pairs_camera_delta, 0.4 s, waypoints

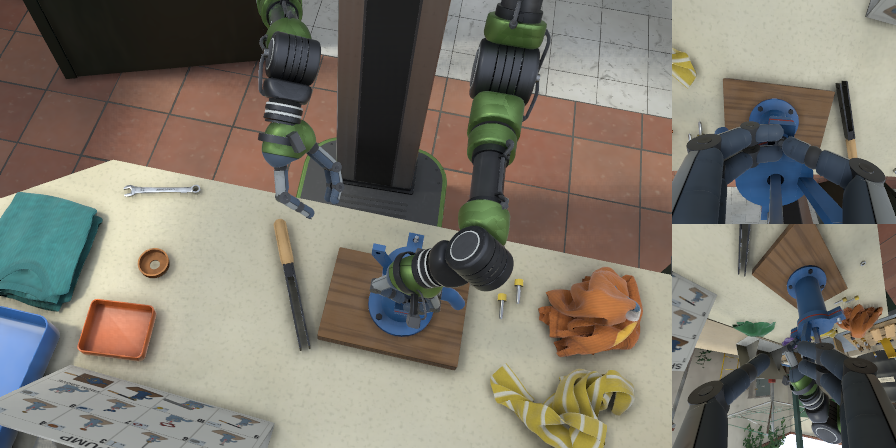R -28 -37 1090, 43 82 37, 79 -54 29, 30, tips 0 -24 146, 12 23 147, -12 23 146. L 115 134 1135, -9 45 89, -98 -21 1, 0, tips 0 7 127, 12 -9 131, -12 -8 131. Camera 1277, 1 -46 -89

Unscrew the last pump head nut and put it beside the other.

R: position x=+0 y=+0 z=+0 grip=+1 thumb thumb_x=+0 thumb_y=+0 thumb_z=+0 index index_x=+0 index_y=+0 index_z=+0 middle middle_x=+0 middle_y=+0 middle_z=+0 | L: position x=-1 y=-6 z=-11 rotation rx=-0.1 ry=-0.1 rz=+0.0 grip=+1 thumb thumb_x=+0 thumb_y=-4 thumb_z=-3 index index_x=+0 index_y=+7 index_z=-4 middle middle_x=+0 middle_y=+7 middle_z=-4
